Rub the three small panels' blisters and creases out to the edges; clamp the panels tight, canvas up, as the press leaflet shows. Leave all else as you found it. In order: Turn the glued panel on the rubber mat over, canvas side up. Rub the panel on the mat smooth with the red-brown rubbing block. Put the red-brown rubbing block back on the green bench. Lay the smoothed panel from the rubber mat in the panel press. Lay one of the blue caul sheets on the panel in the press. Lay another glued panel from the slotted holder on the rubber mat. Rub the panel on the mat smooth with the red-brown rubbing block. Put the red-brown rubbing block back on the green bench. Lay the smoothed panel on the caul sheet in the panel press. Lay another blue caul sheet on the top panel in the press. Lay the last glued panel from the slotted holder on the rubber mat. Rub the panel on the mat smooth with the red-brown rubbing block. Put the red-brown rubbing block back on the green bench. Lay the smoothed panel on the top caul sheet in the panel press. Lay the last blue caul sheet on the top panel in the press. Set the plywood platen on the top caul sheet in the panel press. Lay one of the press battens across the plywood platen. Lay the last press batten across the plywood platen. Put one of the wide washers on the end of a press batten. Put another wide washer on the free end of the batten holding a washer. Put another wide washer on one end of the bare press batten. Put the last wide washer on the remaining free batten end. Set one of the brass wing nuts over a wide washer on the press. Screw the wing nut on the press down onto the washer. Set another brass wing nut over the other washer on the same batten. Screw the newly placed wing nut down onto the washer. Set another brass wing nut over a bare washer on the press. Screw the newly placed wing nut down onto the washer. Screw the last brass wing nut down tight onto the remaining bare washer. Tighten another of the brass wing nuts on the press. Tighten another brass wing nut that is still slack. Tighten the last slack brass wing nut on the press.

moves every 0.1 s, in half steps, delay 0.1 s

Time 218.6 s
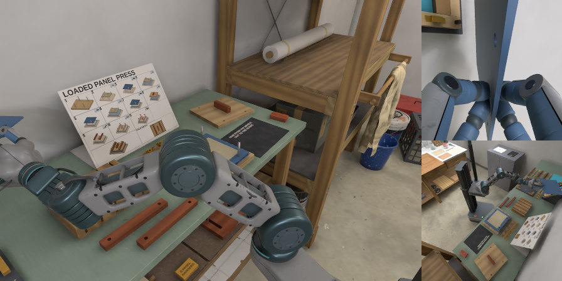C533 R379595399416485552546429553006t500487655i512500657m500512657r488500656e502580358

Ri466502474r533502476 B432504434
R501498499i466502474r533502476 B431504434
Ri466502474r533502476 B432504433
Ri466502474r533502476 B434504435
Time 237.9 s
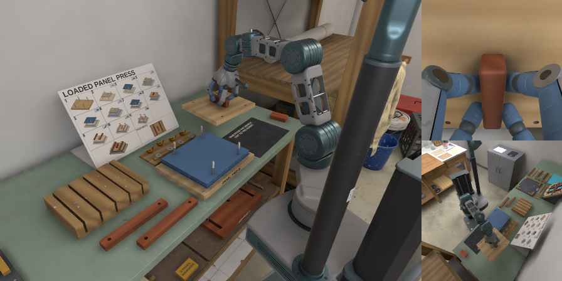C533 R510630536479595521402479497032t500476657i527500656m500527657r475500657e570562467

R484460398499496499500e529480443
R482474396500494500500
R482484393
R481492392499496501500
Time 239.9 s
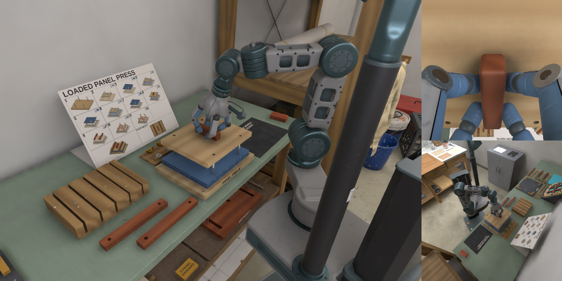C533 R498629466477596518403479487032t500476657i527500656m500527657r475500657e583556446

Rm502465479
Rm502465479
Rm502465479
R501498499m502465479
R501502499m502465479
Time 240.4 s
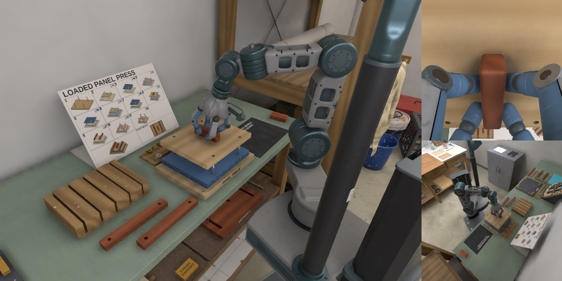C533 R498629466477596518403479488032t500476657i527500656m500527657r475500657e583556446

R500506500m502465479
R500506500m502465479
R501506499i466499480m502465479
R501508499i466499480m502465479r533499480
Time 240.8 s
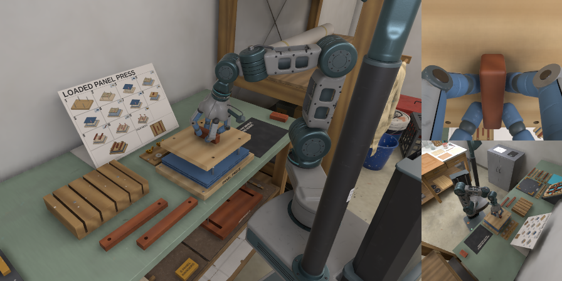C533 R498631466477596518403479488032t500476657i527500656m500527657r475500657e583556446

R501508499i466499480m502465479r533499480
R500508500i466499480m502465479r533499480
R501508499i466499480m502465479r533499480
R503508500i466499480m502465479r533499480
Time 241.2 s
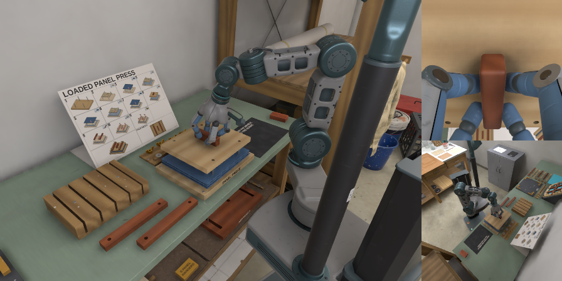C533 R498634466477596518403479488032t500476657i527500656m500527657r475500657e583556446

R500506500i466499480m502465479r533499480
R500506500i466499480m502465479r533499480
R501508499t500522489i466499480m502465479r533499480
R501508499i466499480m502465479r533499480
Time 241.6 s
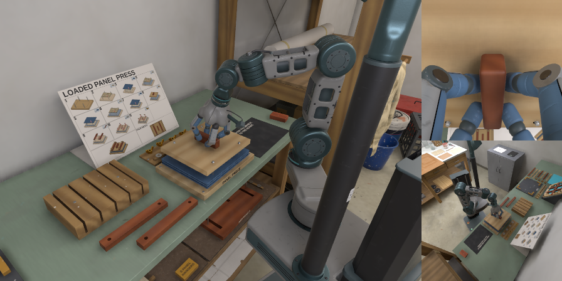C533 R498636466477596518403479488032t500476657i527500656m500527657r475500657e582556446

R500508500i466499480m502465479r533499480
R500508500i466499480m502465479r533499480
R503508500i466499480m502465479r533499480
R501506499i466499480m502465479r533499480
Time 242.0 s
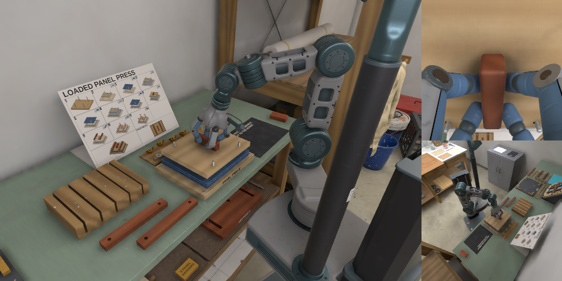C533 R498639466477596518403479488032t500476657i527500656m500527657r475500657e581556446

R501506499i466499480m503465479r533499480
R500508500i466499480m503465479r533499480
R500508500i466499480m503465479r533499480
R501508499i466499480m503465479r533499480
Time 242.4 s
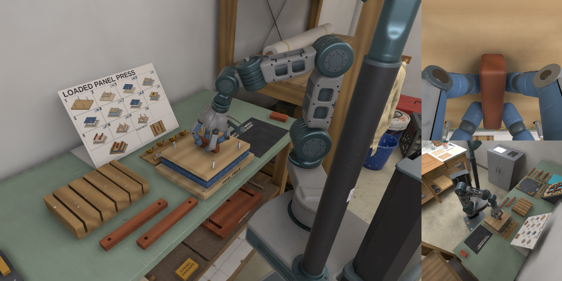C533 R498642466477596518403479488032t500476657i527500656m500527657r475500657e581556446

R501508499i466499480m503465479r533499480
R501508499i466499480m503465478r533499480
R500506500i466499480m503465478r533499480
Ri466499480m503465478r533499480
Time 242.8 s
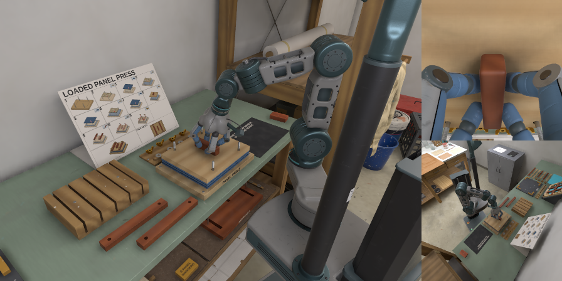C533 R498643466476595518403478488032t500476657i527500656m500527657r475500657e580556446

R500496500i466499479m503465478r533499479
Ri466499479m503465478r533499479
Ri465499480m503465479r533499480
Ri465499479m503465478r533499480
Ri465499479m503465478r533499480
Ri465499479m503465478r533499480
Rt501521490i467499481m503466480r532499481
R501500501t500510496i483499493m502483492r516499493
Rt500499500i501500500m500501500r499500500
R501498501t500498500i502500500m500502500r498500500
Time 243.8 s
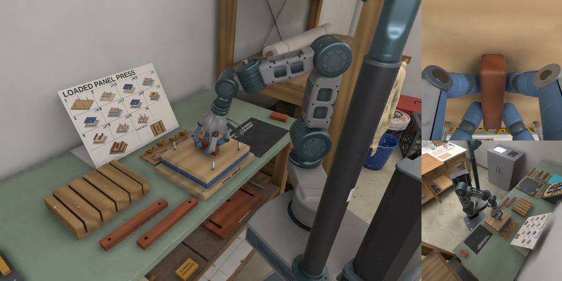C533 R498643466477596518403479487033t500475657i527500657m500527657r475500657e580556446

Rt500496500i504500500m500504500r496500500
R501482499t500489500i510500500m500510500r489500500
R501456499499500499500t500491500i508500500m500507500r491500500
R499442493499502499500t500490500i510500500m500509500r489500500
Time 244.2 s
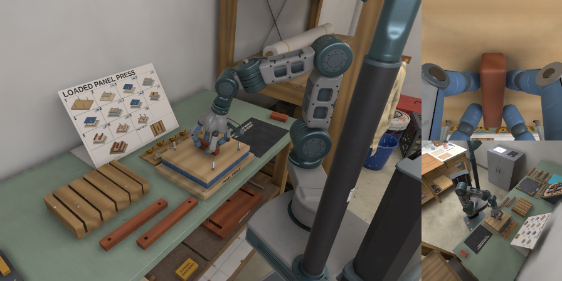C533 R498642466477596518403479488044t500470657i532500657m500532657r470500657e581556446

R492442483496508498500t500498500i501500500m500502500r497500500
R480458455492528500500t500495500i504500500m500505500r495500500
R467478421484552501500m500503500
R457496395480564499500
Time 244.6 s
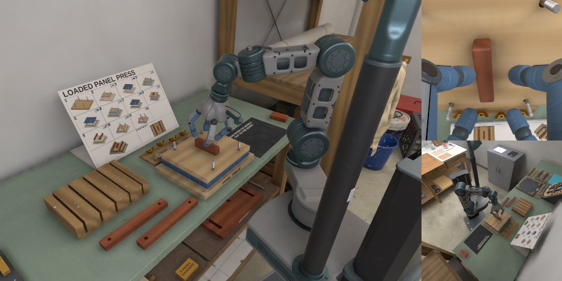C533 R496630460479596516402478502061t500460657i540500657m500540657r461500657e578556446

R456506388479568498500r498500500
R457518392480568499500
R459532398482566498500
R461540400483566497500
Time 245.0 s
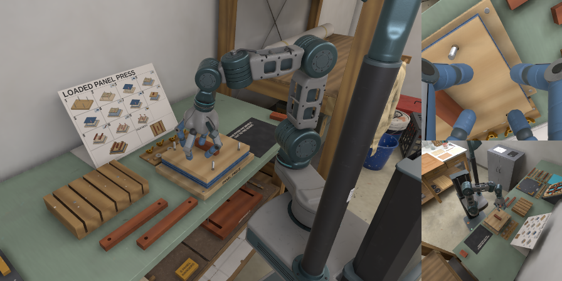C533 R487632437487599511416483551065t500458657i542500657m500542657r458500657e562556443

R461542400485566495500
R459544398486566497500
R459546398487566495500
R458546397486568494500
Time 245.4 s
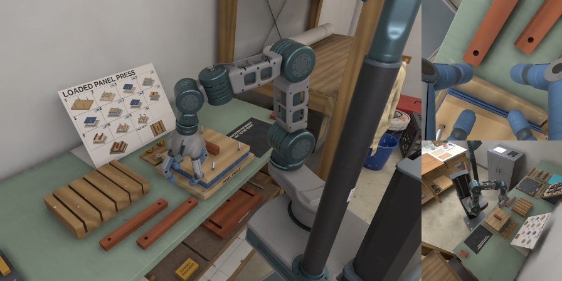C533 R479641415494600506449492586065t500458657i542500657m500542657r458500657e545558435

R457544395488568493500
R469534423492552494500
R486518464496524498500
hold
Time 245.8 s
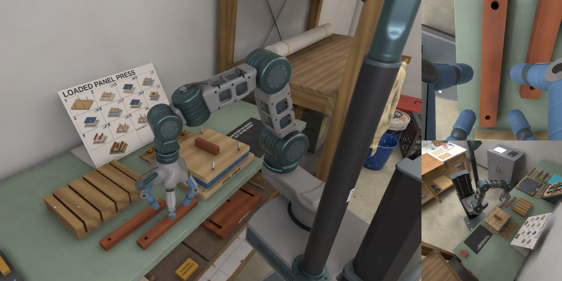C533 R472649397501600501486499599065t500458657i542500657m500542657r458500657e534562428

hold
hold
R497522497
R496544496
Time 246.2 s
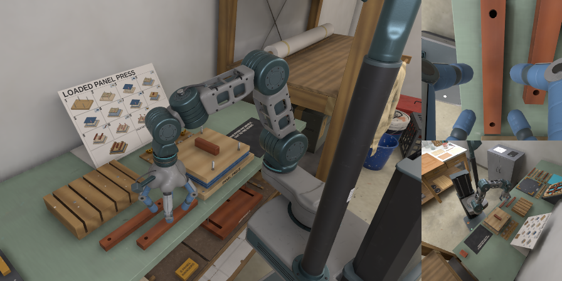C533 R472650396500600500488500599065t500458657i542500657m500542657r458500657e533562427

R497552497e487518495
R499546499t500505500i495500500m500495500r506500500
R501534501499500501500t500511500i489500500m500489500r512500500
R500522500t500511500i489500500m500489500r512500500
